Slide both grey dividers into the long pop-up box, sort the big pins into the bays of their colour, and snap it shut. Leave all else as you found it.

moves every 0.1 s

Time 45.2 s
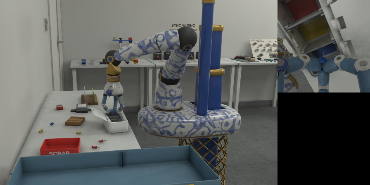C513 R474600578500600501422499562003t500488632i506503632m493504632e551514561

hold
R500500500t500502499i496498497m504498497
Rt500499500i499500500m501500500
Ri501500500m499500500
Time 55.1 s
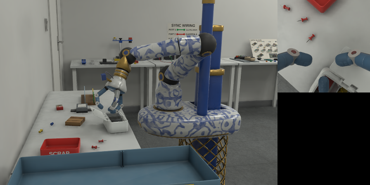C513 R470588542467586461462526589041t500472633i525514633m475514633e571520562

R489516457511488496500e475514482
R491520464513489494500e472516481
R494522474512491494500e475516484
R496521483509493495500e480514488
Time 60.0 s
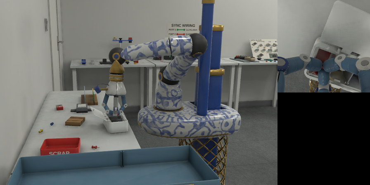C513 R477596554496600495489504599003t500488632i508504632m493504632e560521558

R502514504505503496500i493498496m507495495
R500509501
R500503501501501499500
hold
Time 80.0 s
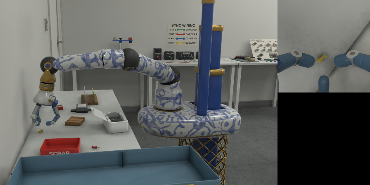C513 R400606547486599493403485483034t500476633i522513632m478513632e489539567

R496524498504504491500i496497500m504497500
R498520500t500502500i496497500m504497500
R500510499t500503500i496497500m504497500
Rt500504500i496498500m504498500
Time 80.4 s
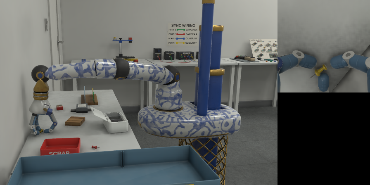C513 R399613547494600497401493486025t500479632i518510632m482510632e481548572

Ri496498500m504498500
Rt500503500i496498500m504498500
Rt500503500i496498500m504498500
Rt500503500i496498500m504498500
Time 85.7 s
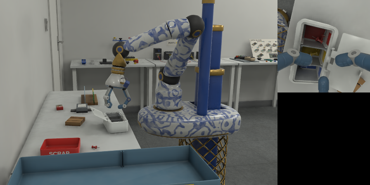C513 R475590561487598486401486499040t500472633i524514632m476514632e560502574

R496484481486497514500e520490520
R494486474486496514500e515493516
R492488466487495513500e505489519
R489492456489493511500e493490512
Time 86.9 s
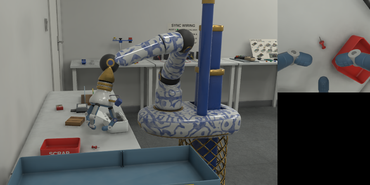C513 R462598512482595475407475474041t500472633i524514632m476514632e548516559

R499508496
R500501500
hold
hold
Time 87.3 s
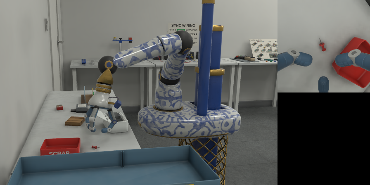C513 R462599512483595475407476474041t500472633i524514632m476514632e546518557

hold
R497510495506500497500t500506499i496497500m504498500
R494521491511500493500
R492528491514500490500t500505500i496497500m504498500
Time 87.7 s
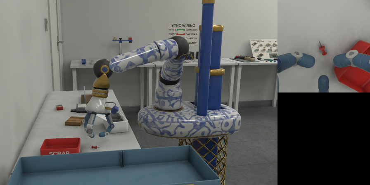C513 R461604510489598485405485472032t500477632i521512632m479512632e542523554

R494527494513500491500t500503500i496498500m504498500
R496524497508500494500i496498500m504498500
R499519499t500502500i496498500m504498500
R500510500t500503500i496498500m504498500
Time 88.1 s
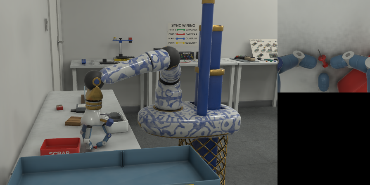C513 R459613509496600495405495471024t500480632i517510633m483510632e533533550

Rt500503500i496498500m504498500
R500500500t500503500i496497500m504498500
Rt500503500i496497500m504498500
Rt500504500i496497500m504497500
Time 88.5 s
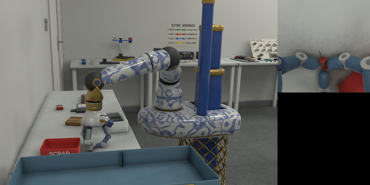C513 R459614509496600494405495471014t500484632i512507633m488507632e533533550

Ri496498500m504497500
Rt500504501i495498500m504497500
Rt500504501i495498500m504498500
Rt500504500i495497500m504498500
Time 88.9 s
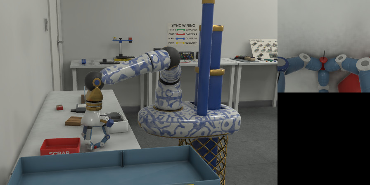C513 R459614509496600494405495471005t500488633i508505633m491505633e533533550

Rt500500499i499499498m501499499
R500498500t500502498i496497496m504498496
R500494500t500505496i493495493m507496493
R500486500i492495494m508496494
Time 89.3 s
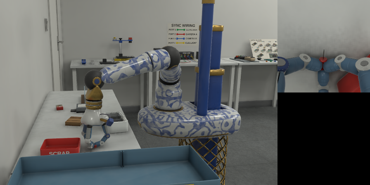C513 R459612509496600494405495471003t500489632i507504632m492504632e533533550

R500481500i493496495
R500480500
R500481500
R500488501
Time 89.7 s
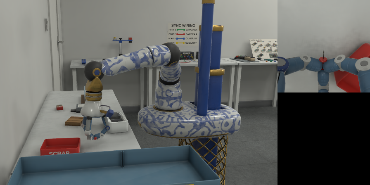C513 R459604509496600494405494471002t500489632i507504632m492504632e533530551

hold
R500500500
hold
R501498501
R503488506496499504500
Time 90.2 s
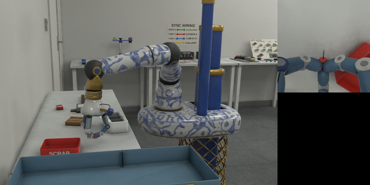C513 R459604509496600494405495471002t500489632i507504632m492504632e533529551

R506478513491497507500
R511471524487496510500
R514472535487495511500
R518476544490495510500
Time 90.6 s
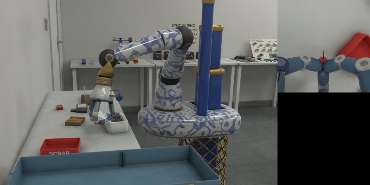C513 R464592520483595475409475467002t500489632i507504632m492504632e547513561

R520483549495495508500
R521491551501495503500
R521497551507495499500e517483522
R518504547512495494500
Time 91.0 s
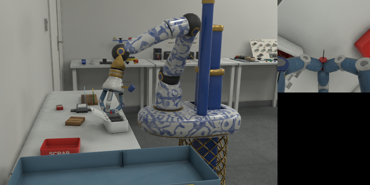C513 R473589541482595476412473460002t500489632i507504632m492504632e557500575

R516509541516495491500
R512515534517496489500
R509519526516497489500
R505521515511498491500
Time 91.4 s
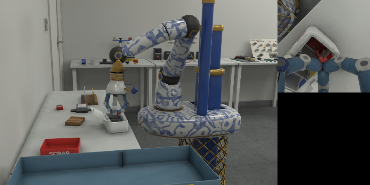C513 R478596554497600496413495451002t500489632i507504632m492504632e555502572

R502520507507499494500
R501512503
hold
R500500500
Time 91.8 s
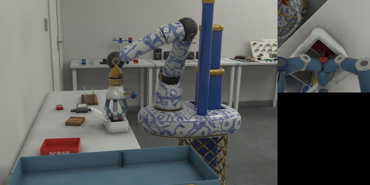C513 R479600556500600500413500451002t500489632i507504632m492504632e552505569

hold
Rt500507495i491495494m509495493
Rt500512491i485491487m516491486e495492508
Rt500517486i479488479m522488478e489484517
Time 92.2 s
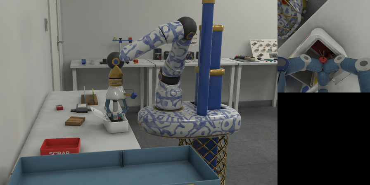C513 R479600556500600500413500451002t500490631i506504632m492503632e551504570

Rt500516487e485480521
Rt500512491i484491486m516491485e486483519
R499500500t500503498i495497497m505497497
Rt500499500i501500500m499500500
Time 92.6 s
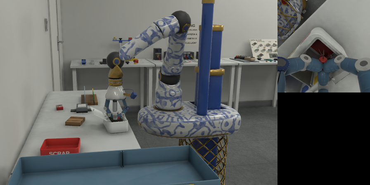C513 R478600556500600500413500451002t500489632i507504632m492503632e546497576

Rt500498500
R501499500t500498499i502501499m498501499
R500498500t500498499m498501499
R500498500t500494500i507505500m493504500
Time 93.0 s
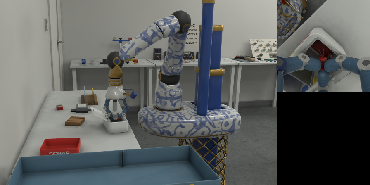C513 R478600555500600500413500451007t500486631i509505631m490505631e546497577

R500498501t500488502i512507501m489507501
R500495501499500501500t500485501i515509501m487509501
R500486501496499503500t500491501
R501478502492499506500
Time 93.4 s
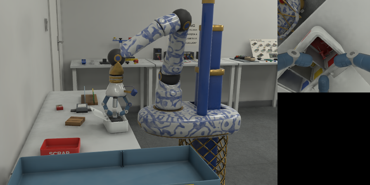C513 R478596556497600496413496450038t500472632i523514632m477513632e547495579

R502474503489498509500e511474545
R503473506487498510500e511473556
R504472509487498510500m499500500e516479556
R506470513489498510500e526489545
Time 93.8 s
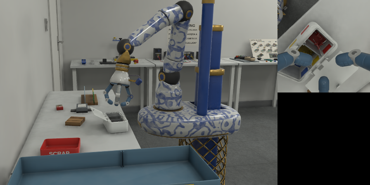C513 R479584558484596478417475450041t500472633i525514632m476514633e552485601

R509466521493496505500e531495535
R512463530497495499500e528498528
R513470534498495494500e519500521
R512481533497495492500e510500513
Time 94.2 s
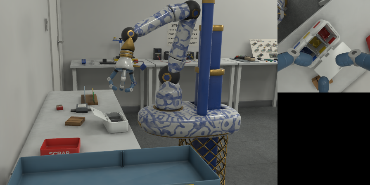C513 R484572570488595470420473447041t500472633i525514632m475514633e563484613

R508491522498496493500e504500505
R504496509
R501499501
R500499500500500500500
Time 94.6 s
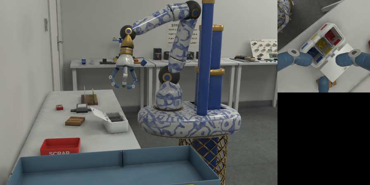C513 R486570573493595469420476445041t500472633i525514632m475514633e564484615

hold
hold
hold
R500500500t500504504i498499504m502499503
Rt500523508i497500513m502499513
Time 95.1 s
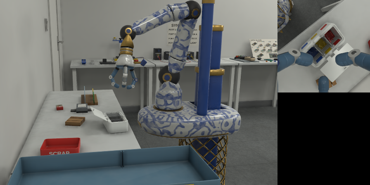C513 R486570574493595469420476445039t500475636i524514635m476514635e564484615

Rt500541506i493499520m505497520
Rt500551495i489498517m509494517
Rt500537490i489497509
hold
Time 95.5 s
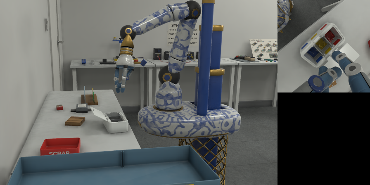C513 R486570574493595469420476445031t500528635i517514656m482510655e564484615

Rt500505497i496498500m504498500
Rt500498502i499499498m503498498
Rt500490506i495495488m505498488
Rt500478512i497494471m503499470
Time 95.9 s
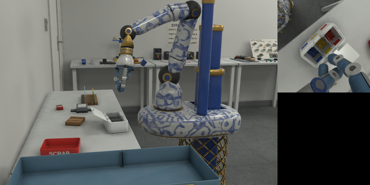C513 R486570574493595469420476445015t500524637i508508648m490505647e564484615

Rt500474512i504499462m497503461
Rt500484506i508503469m492505468
Rt500487506i504505478
Rt500491503i503502494
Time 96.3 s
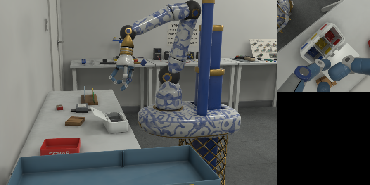C513 R486570574493595469420476445011t500505645i515509611m484509610e564484615

Rt500495502i502501496m499501497
R499500500
R490499503499495501500t500499500
R478498506497490502500
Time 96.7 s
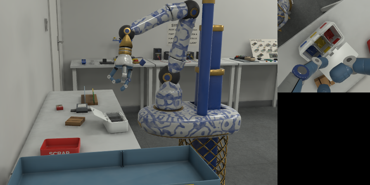C513 R484570574493594468421475444009t500500647i516509608m484509608e562483615

R469500509495485504500
R464504509495483506500
R463509509495483508500
R464514509495483508500
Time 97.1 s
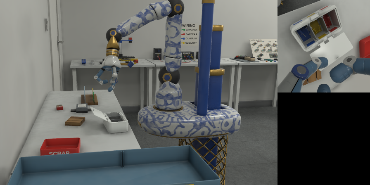C513 R470572577495591460438465429009t500500647i516509608m484509608e545480621

R466518509495482507500
R468521509495482506500
R471524508493483504500
R474527507492483502500
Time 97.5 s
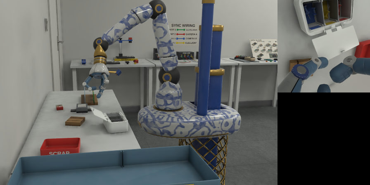C513 R456581580501586450464454419009t500500647i516509608m484509608e524482629

R478529506491483500500
R483529505489484499500
R487527505488486498500
R489526504487487497500
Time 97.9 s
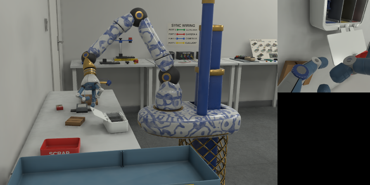C513 R450592581514578440479443421009t500500647i516509608m484509608e501491638

R492522503489490498500
R495516502492493498500
R498508500496496499500
hold
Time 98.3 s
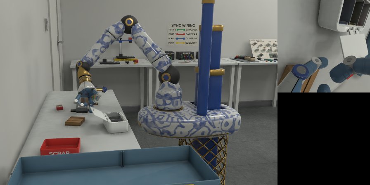C513 R448598582524570433486434426009t500500647i516509608m484509608e490500644

hold
hold
R503499491
R506498483
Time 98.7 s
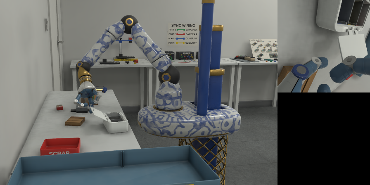C513 R449598580524570433486434426009t500500647i516509608m484509608e490500644

R508494481
R510488486
R512482493503500500500
R513479498507500499500
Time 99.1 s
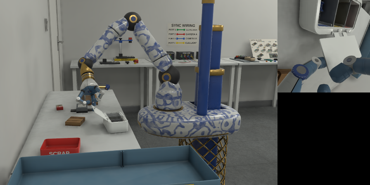C513 R453593575524572435486436424009t500500647i516509608m484509608e494496640

R515480501512499498500
R517483502516498497500
R518487502518499497500
R517491501519499497500
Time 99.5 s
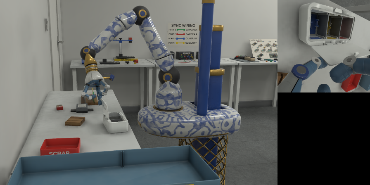C513 R460587576527584453485456412009t500500647i516509608m484509608e504489633

R516494501520499497500
R515497500521499497500
R514499499520499497500
R513501498520499497500
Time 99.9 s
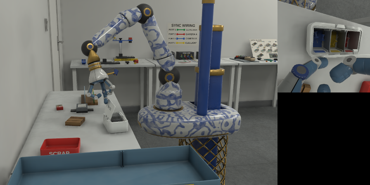C513 R466586577531593480485483402009t500500647i516509608m484509608e508487625

R513503498520499497500
R513504498520499498500
R512505497520499498500
R512507496520499498500
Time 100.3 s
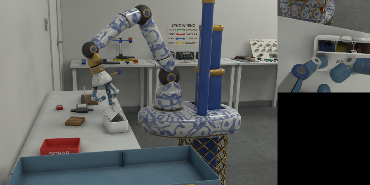C513 R471588577534594507487512402009t500500647i516509608m484509608e506489619

R512509496521499498500
R511510496520499498500
R510512496519500498500
R509514496517500499500
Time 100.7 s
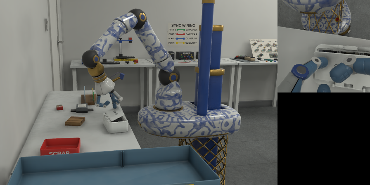C513 R476592576536587533488540409009t500500647i516509608m484509608e499494609

R508515498512499499500
R506514499506499499500
R504510500502500500500
R502506500
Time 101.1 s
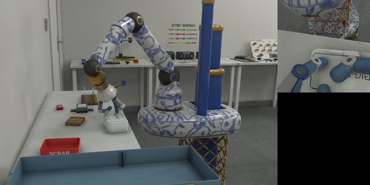C513 R478597576536584541489548413009t500500647i516509608m484509608e496498603

R500504500
R500505500
hold
R500504501t500501500
R500498501t500502500
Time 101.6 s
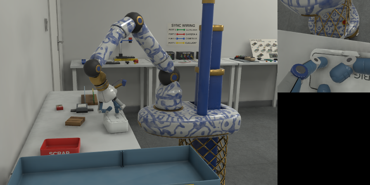C513 R478597576536584541489548413010t500499647i516509608m484509608e496498603

R500490501
R500481501
R500478500
R500485500t500499500
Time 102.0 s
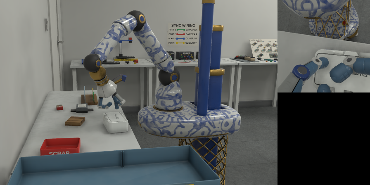C513 R478592576536584541489547413010t500501647i516509608m484509608e499496605

hold
hold
hold
R502496502497500503500
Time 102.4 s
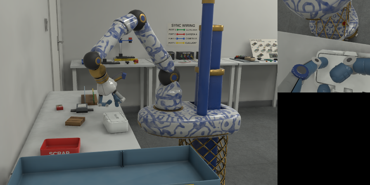C513 R478590576536584541489547413009t500500647i516509608m484509608e499495605

R505491503493500507500
R507486505490500510500
R507484506488500512500
R508483507487499513500
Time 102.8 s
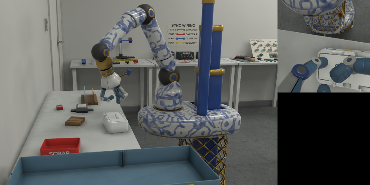C513 R480586577527591532484536408009t500500647i516509608m484509608e512487612

R509483507487499514500
R508483507487500513500
R508483506487500513500
R508484507487500513500
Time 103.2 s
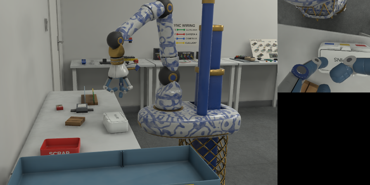C513 R483579580505599511480512403009t500500647i516509608m484509608e534481621

R509484507487499513500
R508484507487499513500
R508484506487500513500
R508485506488500512500
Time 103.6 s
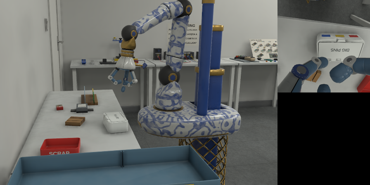C513 R485572582486599492480489403009t500500647i516509608m484509608e558482628

R508486506489499511500e547513514
R506489505491500509500
R504492503494500506500
R501497501497500503500
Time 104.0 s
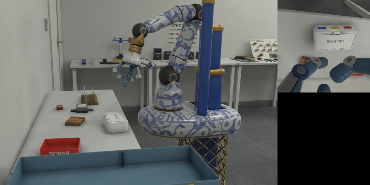C513 R488568584474594479483474405009t500500647i516509608m484509608e574486634

R500499501
R500500500
hold
Rm499500501
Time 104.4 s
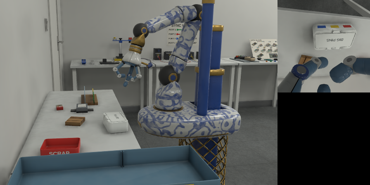C513 R488567584473594478483473405009t500500647i516509608m484509608e574487634

Rt500488504i503502511m497502511
Rt500462508i517510531m482510531
Rt500437504i540523537m460523537
Rt500441497i548528524m452527524
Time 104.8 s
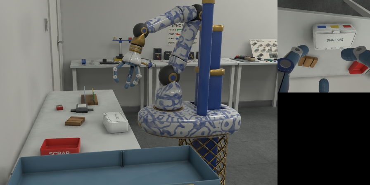C513 R488567584473594478483473405062t500462655i534520640m466520640e574487634

Rt500457492i534519508m467519508
Ri518511499m482511499
hold
Ri503502499
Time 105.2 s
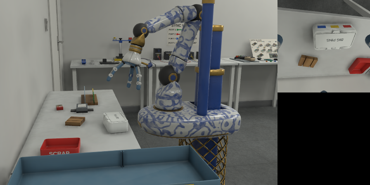C513 R488567584473594478483473405142t500419647i570541647m429541647e574487634

Rt500499499
hold
hold
hold
